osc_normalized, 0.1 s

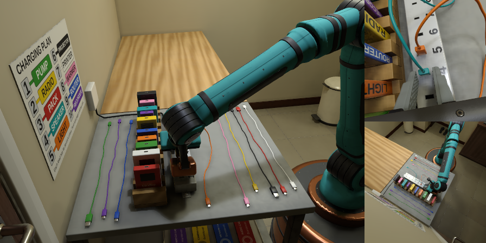R 738 65 854, 4 -59 -81, -100 -3 -2, 24. Base. Camera 774 773 1399, -6 -85 -53, -99 10 -4

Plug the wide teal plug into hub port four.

[-0.001, 0.004, 0.005, 0.000, 0.000, 0.000, 0.53, 0.000, 0.000, 0.000]
